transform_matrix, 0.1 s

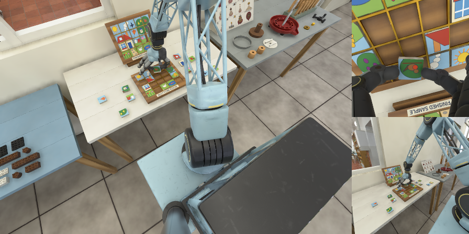R 695 -141 55, 11 6 -99, 34 93 10, 39, tips 0 -33 158, 30 113 167, 0 30 160, -30 112 166. Camera -7 168 803, 38 -25 -89, -55 -83 0
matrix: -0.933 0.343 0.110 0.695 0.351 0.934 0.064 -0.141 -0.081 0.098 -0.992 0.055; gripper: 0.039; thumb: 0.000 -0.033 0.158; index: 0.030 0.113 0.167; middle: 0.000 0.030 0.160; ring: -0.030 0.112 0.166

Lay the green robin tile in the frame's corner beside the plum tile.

matrix: -0.981 0.157 0.111 0.708 0.167 0.981 0.095 -0.196 -0.094 0.112 -0.989 0.053; gripper: 0.025; thumb: 0.000 -0.031 0.157; middle: 0.000 0.028 0.159
